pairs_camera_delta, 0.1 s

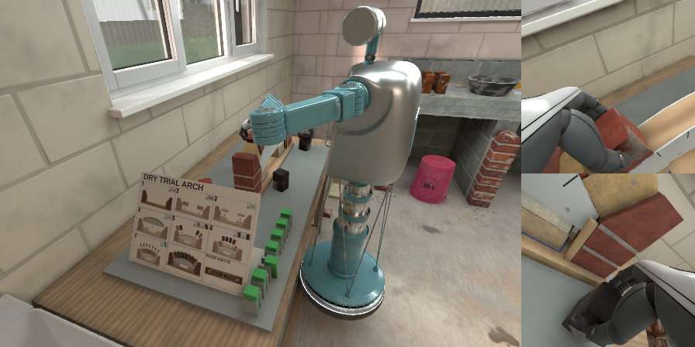R 272 -216 1593, 2 86 51, -76 -31 57, 53, tips 15 12 125, 21 80 125, 5 80 126. L -26 -156 1155, 16 61 78, 94 15 -31, 51, tips 15 -12 124, 21 -78 125, 4 -78 125. Base. Camera 709, -2 -86 -50

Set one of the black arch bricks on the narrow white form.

R: position x=+0 y=+0 z=+0 rotation rx=+0.0 ry=+0.0 rz=-0.1 grip=-17 thumb thumb_x=+2 thumb_y=+29 thumb_z=-6 index index_x=-1 index_y=-18 index_z=-3 middle middle_x=+0 middle_y=-11 middle_z=-3 | L: position x=+0 y=+1 z=+1 rotation rx=-0.1 ry=+0.1 rz=-0.1 grip=+2 thumb thumb_x=+0 thumb_y=+0 thumb_z=+0 index index_x=+0 index_y=-2 index_z=+0 middle middle_x=+0 middle_y=-2 middle_z=+0 | base forward=+0 left=+0 turn_left=+0.0
